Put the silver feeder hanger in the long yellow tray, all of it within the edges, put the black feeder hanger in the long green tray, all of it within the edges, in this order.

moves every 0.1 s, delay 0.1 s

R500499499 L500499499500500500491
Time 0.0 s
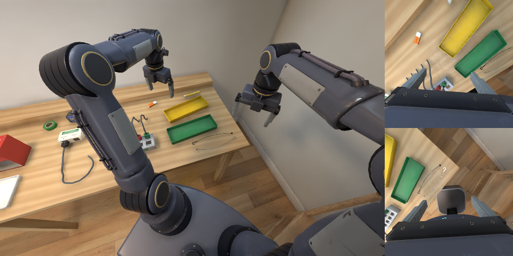C554 R554604340500600500589500454110e566535263 L463614390500600500589500454110e446539315

R506499496 L507501495500502500500
R514500491 L517505488500505500476
R522500487 L528508481500508500500
R526499485 L535510477500510500476
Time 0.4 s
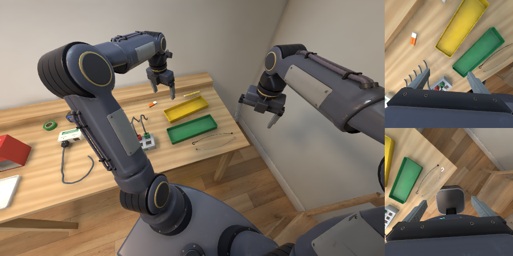C554 R559604337500600500589500454110e569534260 L470616386500600500585500448086e447538313

R526499486 L539512475501512500500
R524499487 L542514472500513500481
R519499489 L543514472500513500500
R515499491 L545514471500513500481
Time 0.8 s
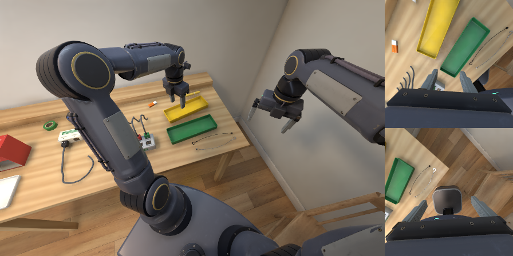C554 R569604332500600500589500454110e573533254 L488622374500600500574500432053e449537311

R508500494 L544514472500513500500
R503500497 L544514471500513499481
L544514471500513499500
R500499499 L544514471500514500500
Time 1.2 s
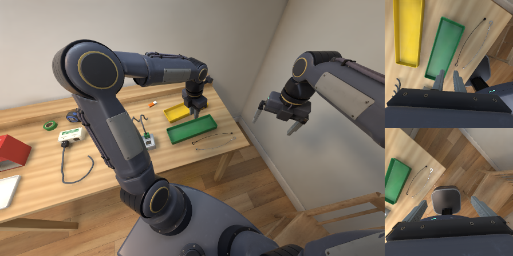C554 R572604331500600500589500454110e573533253 L507629362500600500559500419020e454537314

L543515472500513500500
L543515472500513500500
L541521474500513500500
L536529477500513499500
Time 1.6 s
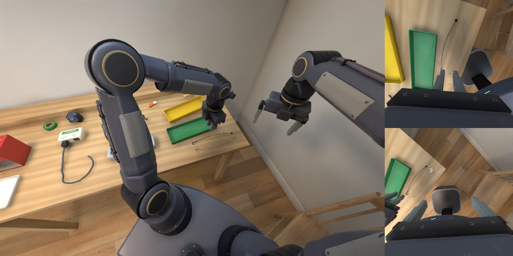C554 R572604331500600500589500454110e573533253 L526637351499600501541501409020e465539320

L525536483500511499500
L515540489500506499500
L507537494500502500500
L501531498500501500500
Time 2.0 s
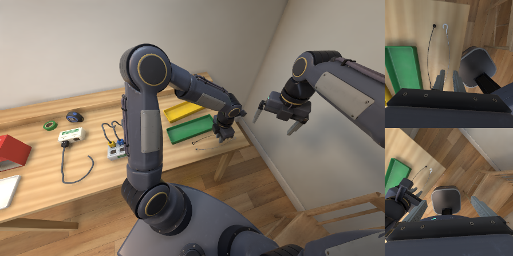C554 R571604331500600500589500454110e573533253 L534653345499600500531500405020e476545327

L499523500
L499517500
L500509499
hold
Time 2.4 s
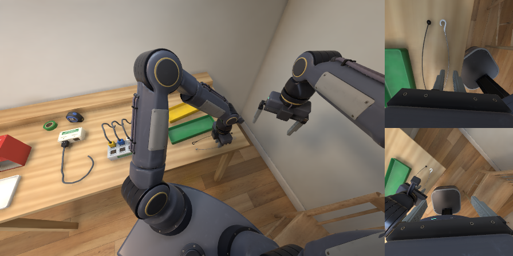C554 R571604331500600500589500454110e573533253 L533661345500600500531500405020e480548330

hold
hold
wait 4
L499507500
L499516501
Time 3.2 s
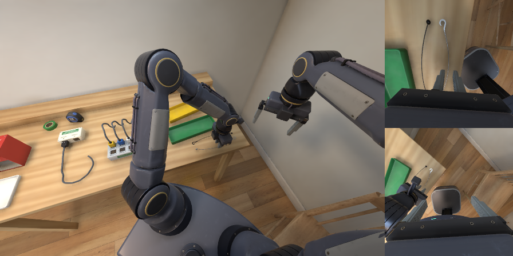C554 R571604331500600500589500454110e573533253 L534662346500600500531500405020e480548330

R500499499 L499517500
L499513500
L499509499
L500506499
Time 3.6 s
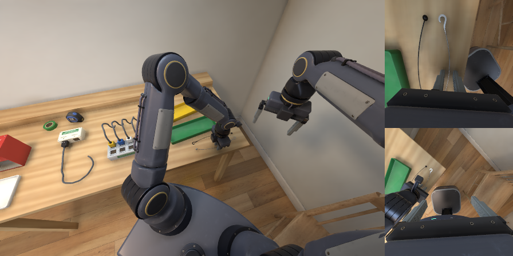C554 R572604331500600500589500454110e573533253 L533669346500600500531500405020e483551332

L500503499
hold
hold
L500501499
L500499499500500500497
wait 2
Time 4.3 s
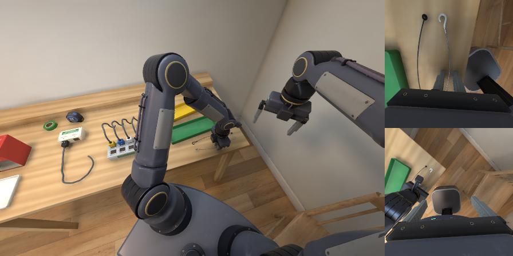C554 R572604331500600500589500454110e573533253 L533669346500600500531500405020e483551333

hold
L500499499500500500497
hold
L499499500500500500497
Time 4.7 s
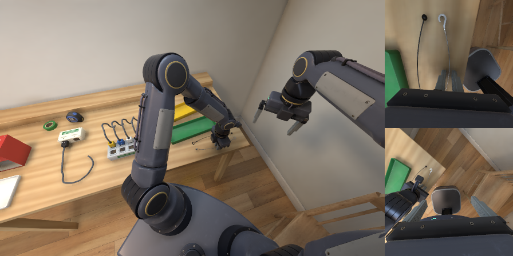C554 R572604331500600500589500454110e573533253 L533669346500600500531500405013e483551333

hold
L500499499500500500497
hold
L500499499500500500497
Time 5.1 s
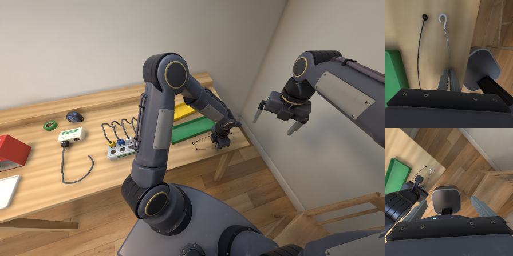C554 R572604331500600500589500454110e573533253 L533669346500600500531500405005e483551333

hold
hold
hold
L500491499
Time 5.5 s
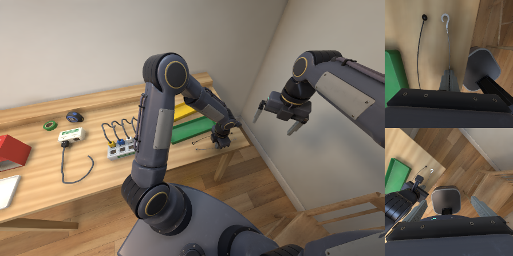C554 R572604331500600500589500454110e573533253 L533669346500600500531500405001e483551333

L500481499
L500472500
L499465500
L496459505500499500500
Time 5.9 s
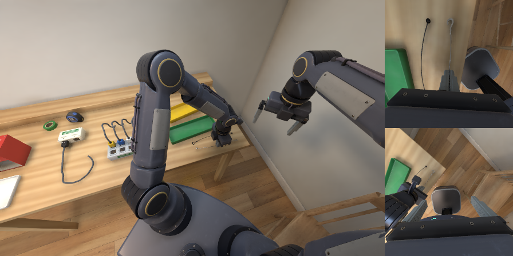C554 R572604331500600500589500454110e573533253 L533659346500600500531500405001e477546328

L491458512500498500500
L483470524500497500500
L476484535500496500500
L473494541500496500500
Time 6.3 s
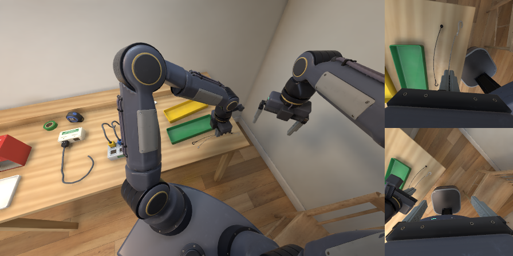C554 R572604331500600500589500454110e573533253 L528644354500600500534500406001e468543325

L472498542500496500500
L471500542500496500500
L472500541500496500500
L471500541501496500500
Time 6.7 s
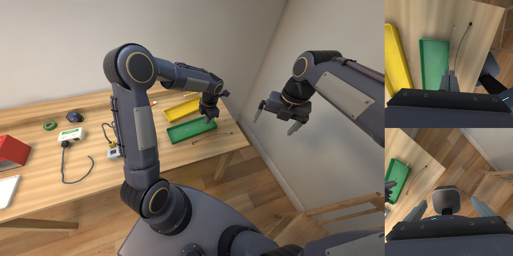C554 R572604331500600500589500454110e573533253 L516644373500600499540499408001e463546330

L472499541501496500500e491513515
L472499541500496501500
L472500542501496501500
L474500539501496500500
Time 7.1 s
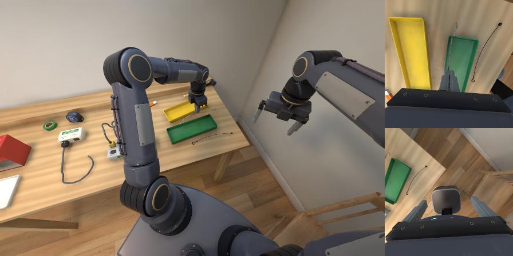C554 R572604331500600500589500454110e573533253 L503643392500600500546500411001e460552336

L478500534500496500500
L480501529500497500500
L484504523501498500500
L489506515
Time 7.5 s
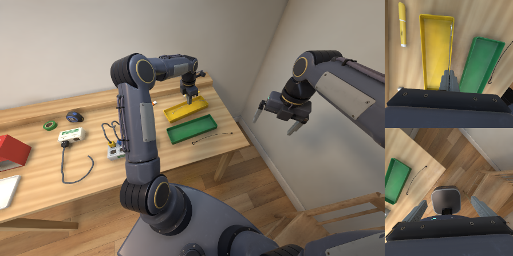C554 R572604331500600500589500454110e573533253 L493645408500600500550499414001e460559342

L494507508
L498505504
hold
L500499499
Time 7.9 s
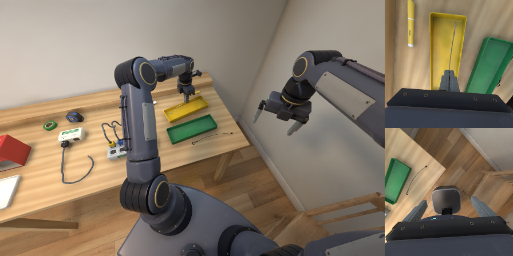C554 R572604330500600500589500454110e573533253 L491647410500600500551500414001e460561344

hold
hold
hold
hold
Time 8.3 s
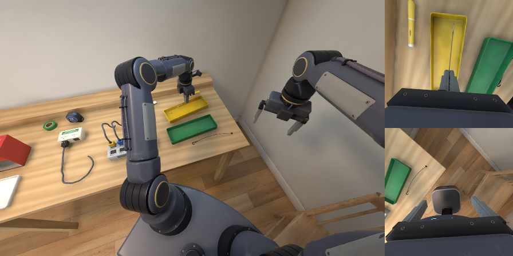C554 R572604330500600500589500454110e573533253 L491647410500600500551500414001e460561344

L501499498
hold
hold
hold
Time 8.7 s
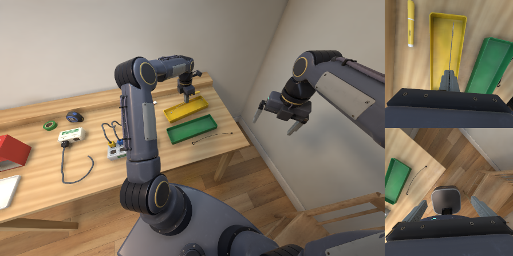C554 R572604331500600500589500454110e573533253 L491647410500600500551500414001e460560344

L500509499
L500521499
L499528500
L498530503
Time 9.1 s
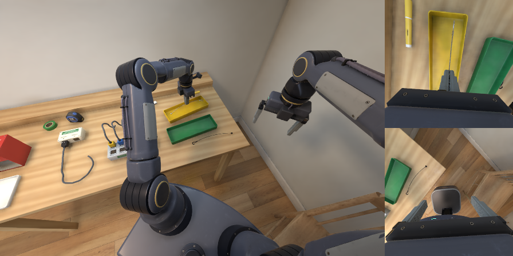C554 R572604331500600500589500454110e573533253 L491653410500600500551500414001e460564346

L494526508
L492520512
L494515509
L497512504500500500519
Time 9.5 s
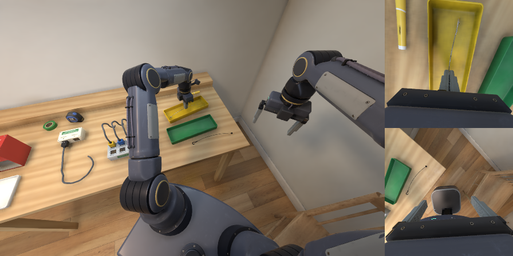C554 R572604330500600500589500454110e573533253 L489664414500600500551500414001e460571350

L499506501
hold
hold
hold
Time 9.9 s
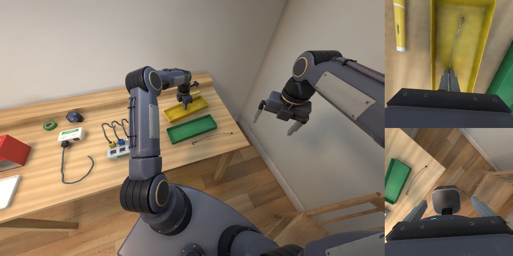C554 R572604330500600500589500454110e573533253 L488667415500600500550500414017e461572351

hold
hold
hold
L500488499
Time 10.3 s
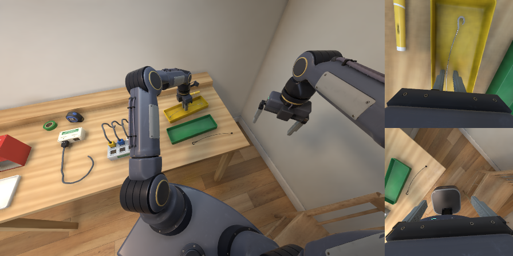C554 R572604330500600500589500454110e573533253 L488667415500600500551500414020e461572351

L501477498
L505468493
L511466485500502500500
L521475473500504500500
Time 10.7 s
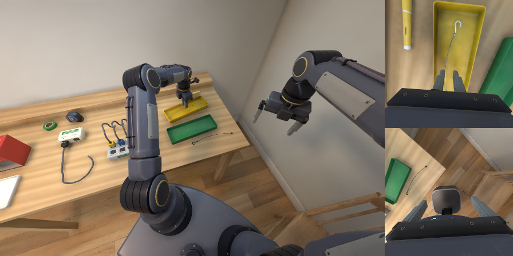C554 R572604330500600500589500454110e573533253 L491655412500600500550500413020e460565347

L530488461500506500500
L534495456500507500500
L533497456500507500500
L534499456500507500500
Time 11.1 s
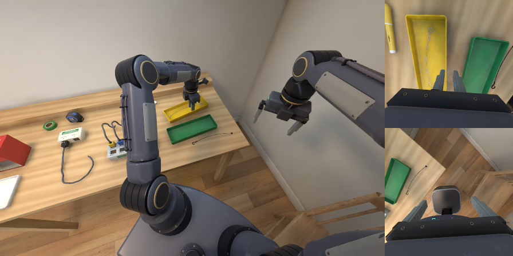C554 R572604331500600500589500454110e573533253 L503652397500600500542500409020e463555339

L533499457500507500500
L533498456499506500500
L534499456499506500500e511493492
L530501461500506500500e511496495
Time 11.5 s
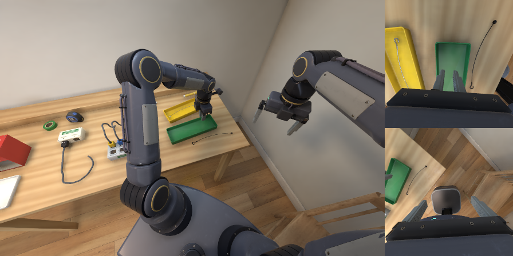C554 R572604331500600500589500454110e573533253 L517652378500600500533500406020e468550334

L527505465500504500500
L518513475500502500500
L511519484
L505518493
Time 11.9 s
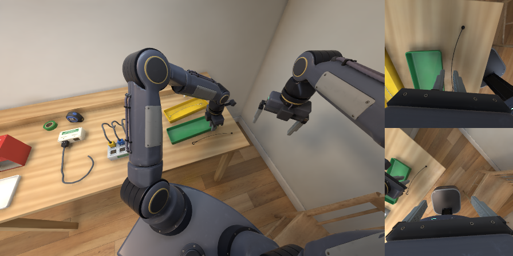C554 R572604331500600500589500454110e573533253 L527656365500600500527501404020e474550334

L501513497
L500507498
L499501499
hold
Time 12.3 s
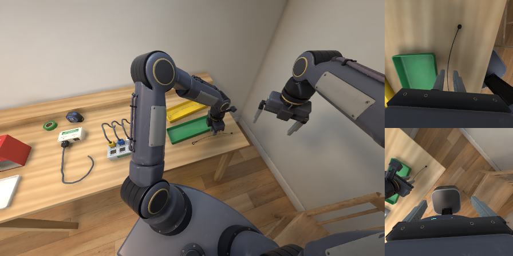C554 R572604331500600500589500454110e573533253 L528661364500600500527500404020e475552335

hold
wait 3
L499500500
hold
hold
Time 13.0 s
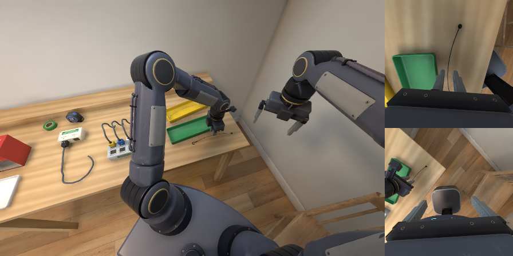C554 R572604331500600500589500454110e573533253 L528661364500600500528500404020e475552335

hold
L500508500
L500516501
L499516501
L499512500
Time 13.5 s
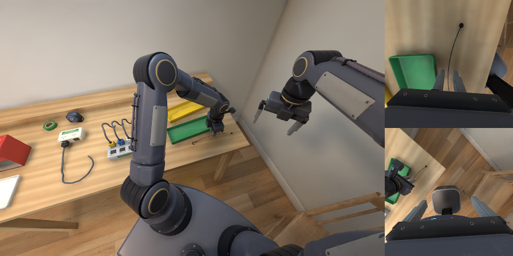C554 R572604331500600500589500454110e573533253 L528666364500600500528500404020e477554338

L500508499
L500505499
hold
hold
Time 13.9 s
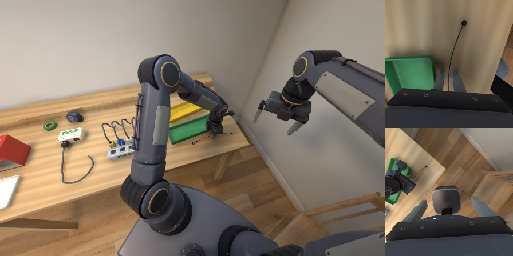C554 R572604331500600500589500454110e573533253 L528669364500600500528500404020e478556338

L499500499
L499499499500500500497
hold
L500499499
hold
L500499499500500500497
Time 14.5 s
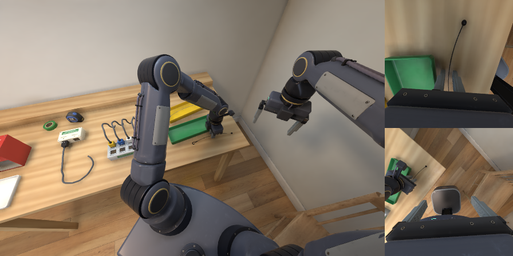C554 R572604331500600500589500454110e573533253 L528669364500600500528500404017e478556338

hold
L500499500500500500497
hold
L500499499500500500497
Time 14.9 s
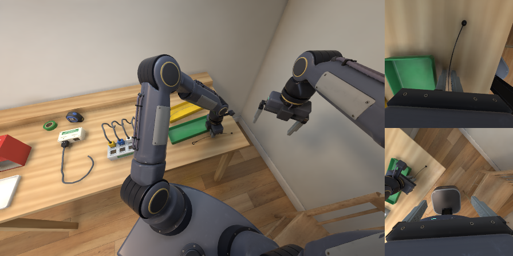C554 R572604331500600500589500454110e573533253 L528669365500600500528500404006e478556338

hold
L500499499500500500497
hold
hold
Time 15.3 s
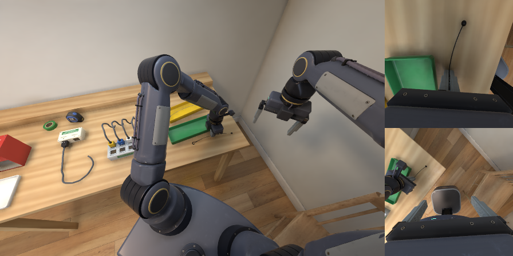C554 R572604331500600500589500454110e573533253 L528669364500600500528500404001e478556338

hold
L499491499
L499481499
L500471499
L499465500
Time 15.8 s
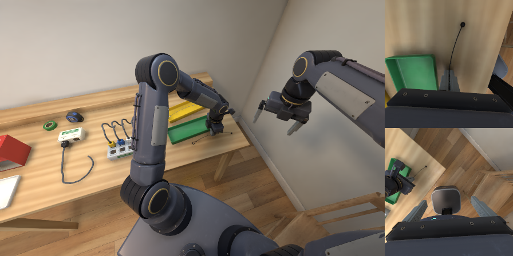C554 R572604331500600500589500454110e573533253 L528663364500600500528500404001e475552336

L494459502500499500500
L487458505500497500500
L473469510500496500500
L461483515500495500500
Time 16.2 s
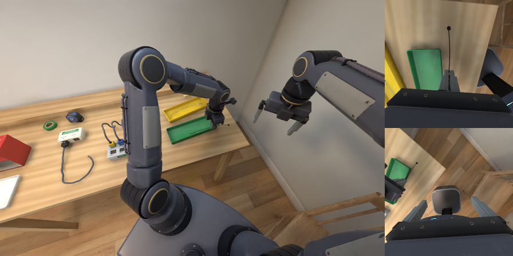C554 R572604331500600500589500454110e573533253 L524646366500600500530500405001e466546329

L459494517500495500500
L461499516500495500500
L467502513500496500500
L473504511500497500500
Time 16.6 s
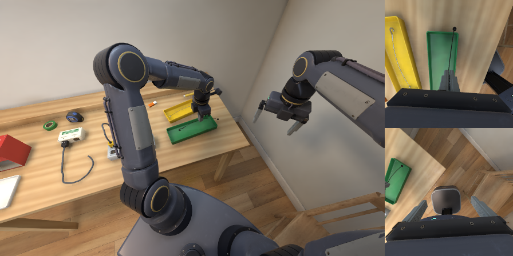C554 R572604331500600500589500454110e573533253 L506644374500600500537500407001e458544326

L482506507500498501500
L490508504
L496505501
hold
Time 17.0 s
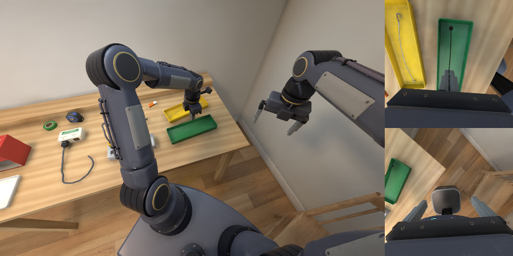C554 R572604331500600500589500454110e573533253 L499647377500600500540500408001e456545328

L500499499
hold
hold
L500499499
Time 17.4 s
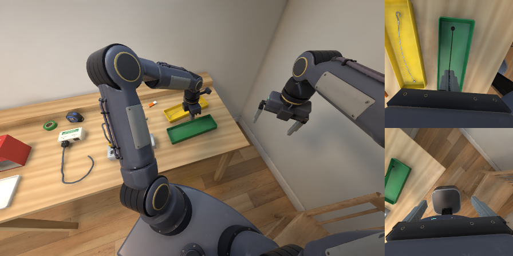C554 R572604331500600500589500454110e573533253 L499647377500600500540500408001e457545328

L500502499
L500512499
L500522498
L501529497
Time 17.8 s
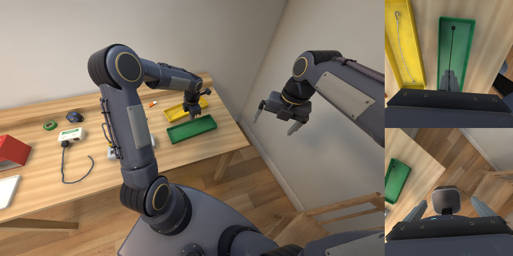C554 R572604331500600500589500454110e573533253 L499651377500600500540500408001e458547330

L502529494
L504525488
L506520485
L505515489
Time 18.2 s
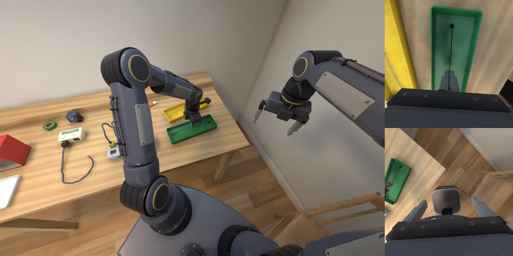C554 R572604331500600500589500454110e573533253 L501663373500600500540500408001e461550334

L502510494500499499519
L500505497
hold
hold
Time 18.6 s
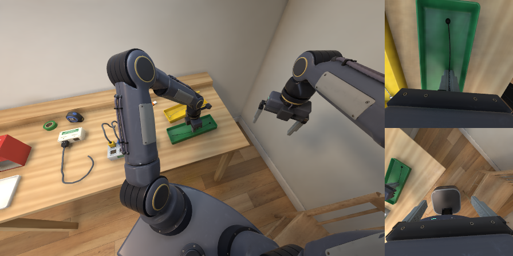C554 R572604331500600500589500454110e573533253 L502667371500600500540500408001e462551335

hold
hold
hold
hold
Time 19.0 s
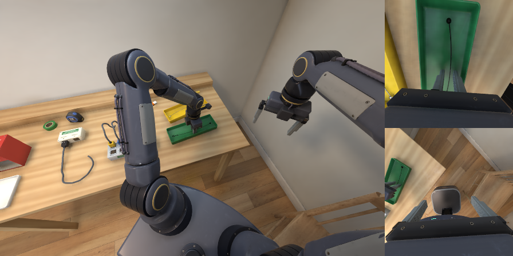C554 R572604331500600500589500454110e573533253 L502667371500600500540500408020e462551335

L500489499
L500478499
L500468498501500500503
L500462496500501500528
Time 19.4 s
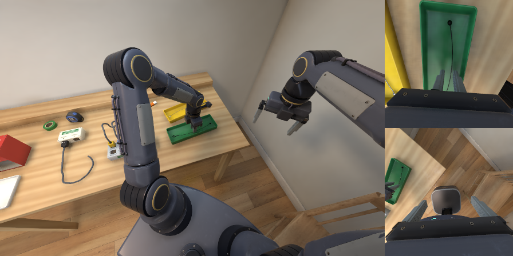C554 R572604331500600500589500454110e573533253 L502661371500600500540500409020e459547330

L501459490
L502457484500500500540
L502463479
L501469478
